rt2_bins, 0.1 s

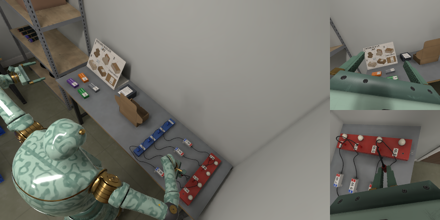R 414 -515 154, 20 -52 -83, -97 -22 -10, 11. L 391 631 404, 95 -29 -7, -30 -86 -41, 110. Base. Camera -87 -441 1394, 58 18 -80, 50 -85 17

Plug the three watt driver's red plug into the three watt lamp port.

0 125 117 126 113 127 132 254 128 128 128 128 128 128 0 128 128 128
